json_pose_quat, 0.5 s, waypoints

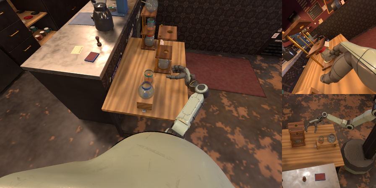R 763 -4 108, 19 93 -32, 98 -21 -4, 82, tips 20 6 149, 27 106 150, 6 109 150, -16 109 146. Camera 99 21 735, 55 17 -82, 29 -96 0
{"arm": {"position": [0.763, -0.004, 0.108], "rotation": [0.376, -0.640, -0.502, -0.444], "gripper": 0.082, "thumb": [0.020, 0.006, 0.149], "index": [0.027, 0.106, 0.150], "middle": [0.006, 0.109, 0.150], "ring": [-0.016, 0.109, 0.146]}}

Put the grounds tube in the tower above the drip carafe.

{"arm": {"position": [0.672, 0.046, 0.145], "rotation": [0.508, -0.488, -0.561, -0.436], "gripper": 0.075, "thumb": [0.020, 0.011, 0.149], "index": [0.027, 0.103, 0.150], "middle": [0.005, 0.104, 0.150], "ring": [-0.016, 0.104, 0.146]}}
